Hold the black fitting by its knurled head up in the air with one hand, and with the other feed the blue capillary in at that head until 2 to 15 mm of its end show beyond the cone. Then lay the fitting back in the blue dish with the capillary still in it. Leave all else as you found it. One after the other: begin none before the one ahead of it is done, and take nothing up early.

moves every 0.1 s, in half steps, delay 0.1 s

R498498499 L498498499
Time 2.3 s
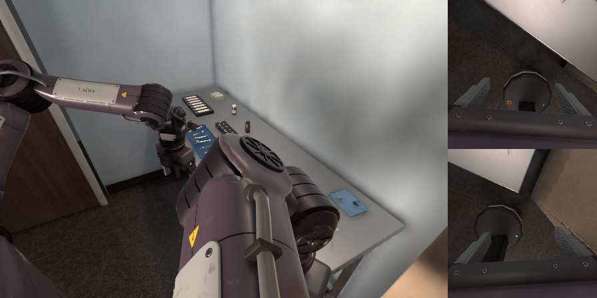C535 R515598287500600500581500441110e499525211 L461618376500600500580500441110e387536366

B501504497
B504513490
R495498501 L495500501 B508525481
B512537473
B515548465
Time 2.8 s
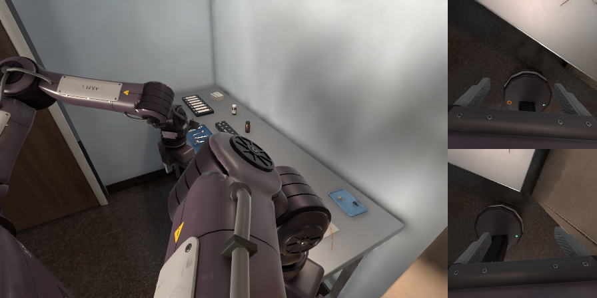C535 R510598289500600500577500437110e490524215 L461617381500600500577500436110e386536376

B517554460
B519558457
B519558456
B519556457
B517552461
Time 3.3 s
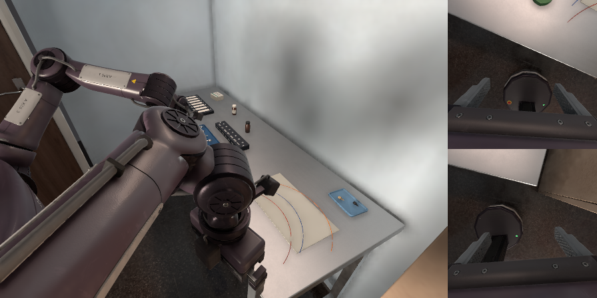C535 R496598299500600500567500426110e469525226 L461618397500600500567500426110e387536399

B514545467
B511535474
B507523482
B503510492
hold
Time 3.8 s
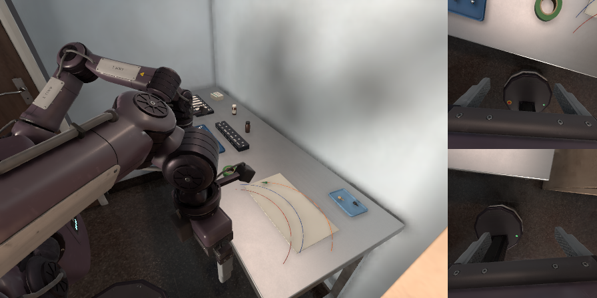C535 R488598307500600500559500420110e450525239 L463618408500600500559500419110e390536420

hold
hold
hold
hold
hold
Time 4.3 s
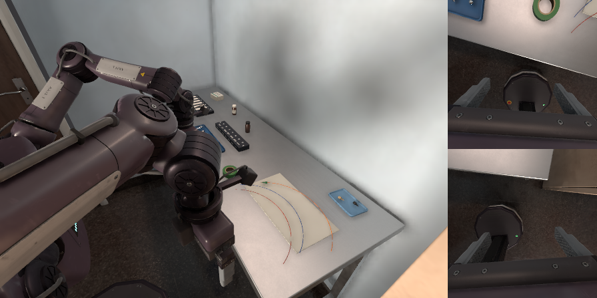C535 R488598306500600500560500420110e451525239 L463618407500600500559500420110e390536420

hold
hold
hold
R497492501e502492504 L497492501e503494499
R497482501e502482504 L497484501e503486499
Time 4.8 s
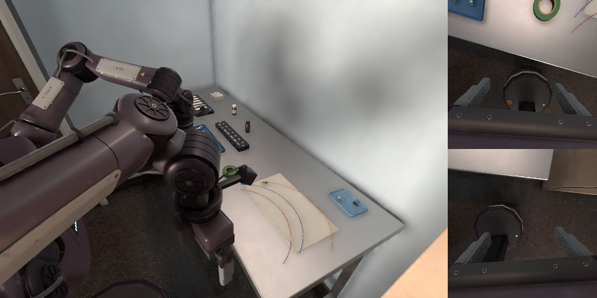C535 R488597306500600500560500420110e451524239 L463617407500600500559500420110e390536420

R497474501e504474505 L497474501e504476500
R496466500e504466505 L497466501e504470500
R497460501e502460504 L497460501e503462499
R498452499e499456506 L496452500e502458497
R498448499e498454508 L497448498e503458495
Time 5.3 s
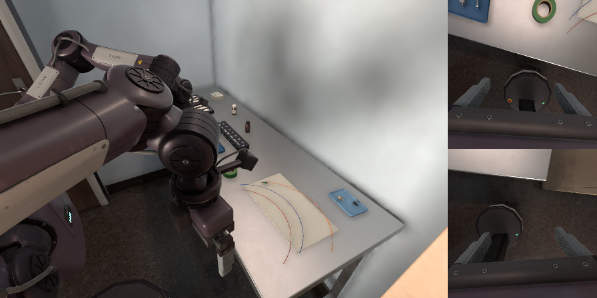C535 R488589306500600500560500420110e451517239 L463609407500600500559500420110e390529420

R496452500e500456504 L498454499e504460498
R496458500e504458505 L497460501e505460499
R497460501e504458505 L497460501e504462500
R497460501e504458505 L497458501e503462499
R497458501e502458504 L497458501e503460499
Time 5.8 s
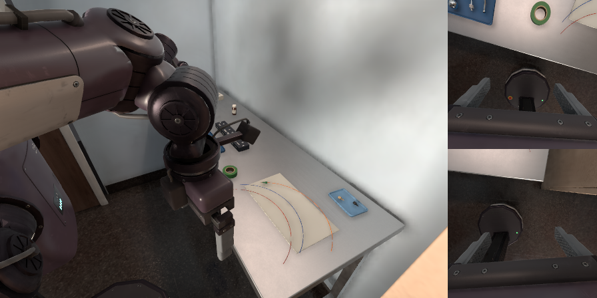C535 R488576306500600500560500420110e450503239 L464595407500600500559500419110e390515419

R496458500e502458504 L496460500e503460499
R497456498e502458504 L496458500e504460498
R498458499e504458505 L497458501e505462499
R497462501e504458505 L498460499e504462500
R497460501e504458505 L498460499e505460499
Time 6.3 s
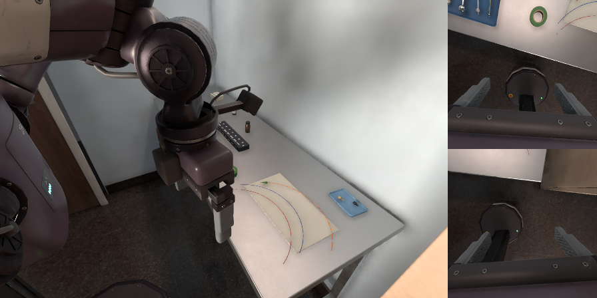C535 R488564306500600500560500420110e450492239 L463584407500600500559500419110e390504419

R496458500e504458505 L497460501e503460499
R496456500e502458504 L497458501e503460499
R497456501e501456505 L496456500e503460499
R497458501e504458505 L496458500e504462500
R496460500e504458505 L497458501e504462500
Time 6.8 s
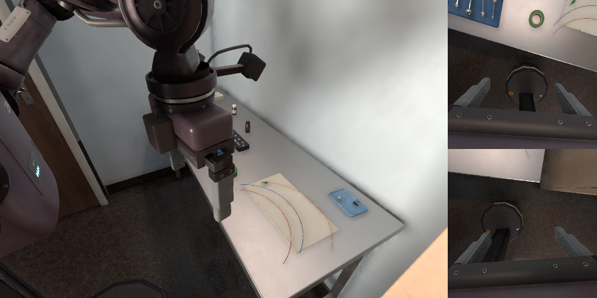C535 R488553306500600500560500420110e450481239 L463573407500600500559500419110e390492419

R496460500e502458504 L497460501e505460499
R498456499e501456505 L497458501e504460498
R498458499e504458505 L496458500e504462498
R496460500e504458505 L496458500e504462498
R496458500e504458505 L496458500e504460498
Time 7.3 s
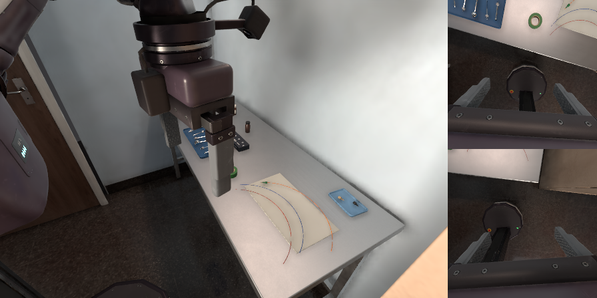C535 R488542306500600500560500420110e450470239 L463561407500600500559500419110e389481419

R497458501e504458505 L497460501e505462499
R497458501e504458505 L497460501e505462499
R497462501e504458505 L498464499e504464500
R496470500e508462502 L497470498e506466501
R496480500e508472502 L496478500e505474503
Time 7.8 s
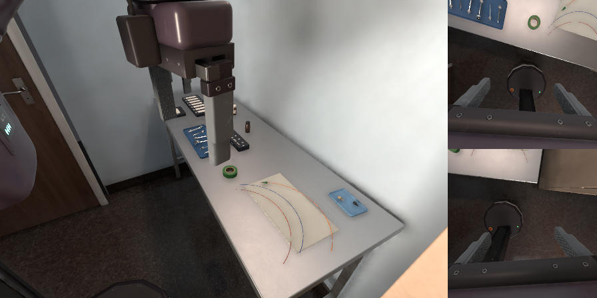C535 R488532306500600500560500420110e450461239 L464552407500600500559500420110e390472419

R497488501e507484504 L497488501e504488500
R497494501 L497496501
hold
hold
hold
hold
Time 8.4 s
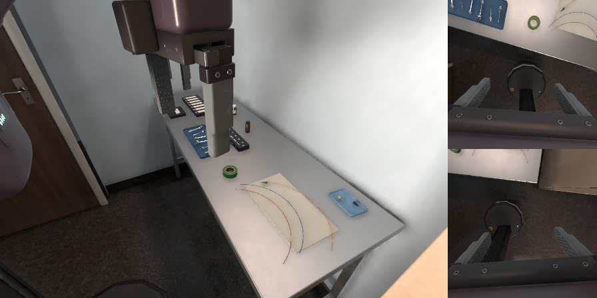C535 R488530306500600500560500420110e451457239 L464550407500600500559500419110e390469420

L498498499500502500500
L505502496499506497500
L515506490500514496500e513514506
L525508485501522491500e519522507
L537512481500530488500e523528509
L547514477499536486500e527536509
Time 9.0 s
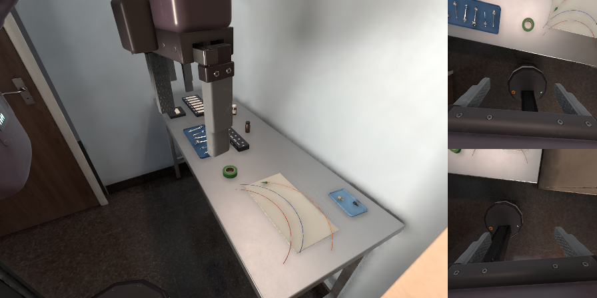C535 R488531306500600500560500420110e451457239 L468552405504600500548498412110e393473421

L554514472501540482500e531544511
L560516466503544479500e532550512
L567514463503548476500e532558512
L569512462502548473500e532566512
L572512466504548470500e529574513
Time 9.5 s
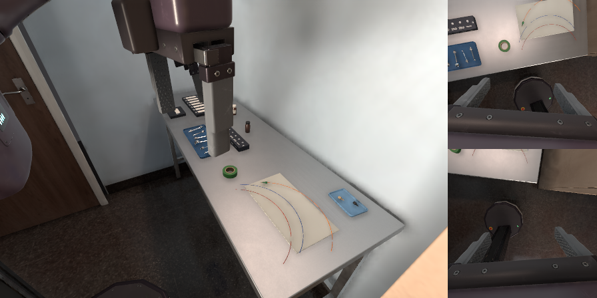C535 R488530306500600500560500420110e451457239 L484556397520598497512494401110e400483424

L572510473507546469500e529580510
L570510481509542470500e526586507
L565510493511536469500e521588503
L559516507513532471500e515594502
Re503496507 L550522521515526474500e510598499
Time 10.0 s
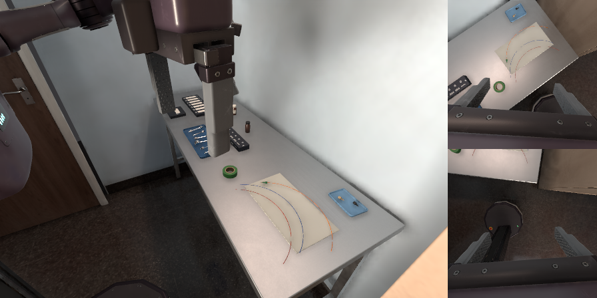C535 R488531306500600500560500420110e451457238 L504559390543590490471504405110e407505426

L540532538517520480500e503596495
L526544553520516486500e500596488
L513560564521512492500e493600484
L497574571522508499500e487592483
L479586574520506505500e482588480
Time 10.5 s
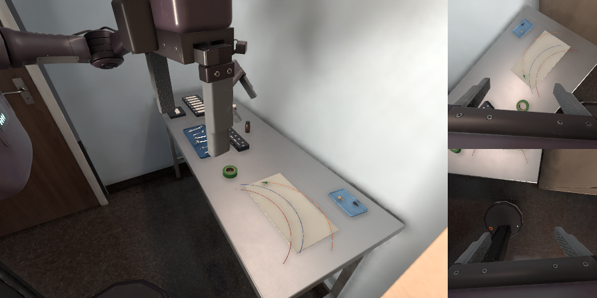C535 R488530306500600500560500420110e451457238 L514570402555583495455524414110e407531424

L466596573519506511500e478582478
L451604569517506518500e478574475
L438606563515506521500e476568474
L430604554512508523500e475560476
L428598543509508524500e477550477
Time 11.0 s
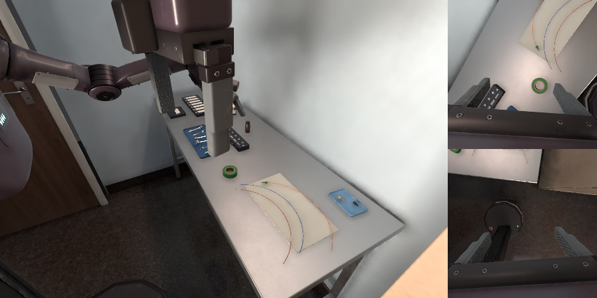C535 R488530306500600500560500420110e451457238 L505598421544590506446532422110e401553418

L428588534507506523500e478542478
L433576525505506522500e480534479
L440562518503506518500e484526484
L452548511501504514500e488520488
L465532507501504510500e492512493
